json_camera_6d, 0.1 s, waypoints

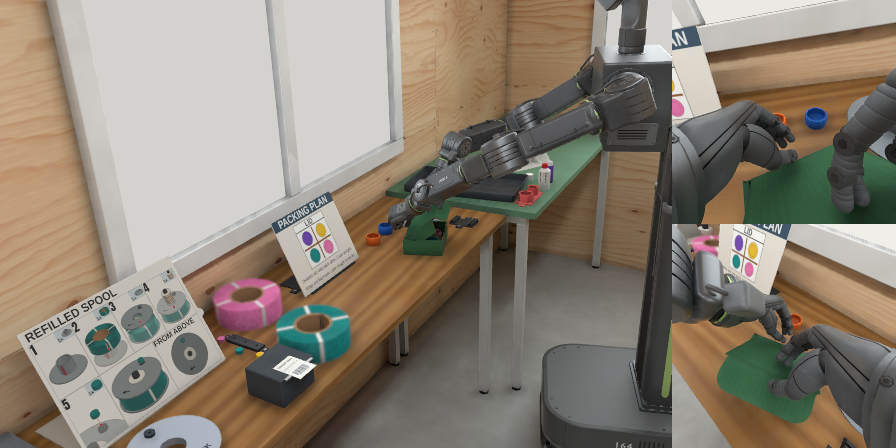R 293 -51 2025, 13 98 -13, -93 17 33, 27, tips 13 19 104, 20 59 106, 5 59 105, -8 34 55, -18 33 50. L 202 1 2047, 19 58 79, 97 3 -26, 9, tips 13 -28 104, 20 -49 106, 5 -49 106, -8 -34 56, -18 -33 51. Base. Camera 871, -7 -92 -38
{"right": {"position": [0.293, -0.051, 2.025], "rotation": [-0.349, -0.081, -0.934, -0.928, 0.168, 0.332], "gripper": 0.027, "thumb": [0.013, 0.019, 0.104], "index": [0.020, 0.059, 0.106], "middle": [0.005, 0.059, 0.105], "ring": [-0.008, 0.034, 0.055], "little": [-0.018, 0.033, 0.050]}, "left": {"position": [0.202, 0.001, 2.047], "rotation": [0.174, -0.813, 0.555, 0.966, 0.031, -0.258], "gripper": 0.009, "thumb": [0.013, -0.028, 0.104], "index": [0.020, -0.049, 0.106], "middle": [0.005, -0.049, 0.106], "ring": [-0.008, -0.034, 0.056], "little": [-0.018, -0.033, 0.051]}, "base": [0.000, 0.000, 0.000]}

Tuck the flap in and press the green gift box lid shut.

{"right": {"position": [0.295, -0.048, 2.025], "rotation": [-0.308, -0.090, -0.947, -0.950, 0.084, 0.301], "gripper": 0.027, "thumb": [0.013, 0.019, 0.104], "index": [0.020, 0.058, 0.106], "middle": [0.005, 0.060, 0.105], "ring": [-0.008, 0.033, 0.055], "little": [-0.018, 0.033, 0.050]}, "left": {"position": [0.212, 0.007, 2.052], "rotation": [0.179, -0.814, 0.553, 0.964, 0.034, -0.263], "gripper": 0.000, "thumb": [0.013, -0.032, 0.104], "index": [0.020, -0.043, 0.105], "middle": [0.005, -0.044, 0.105], "ring": [-0.008, -0.033, 0.056], "little": [-0.018, -0.033, 0.050]}, "base": [0.000, -0.001, 0.001]}
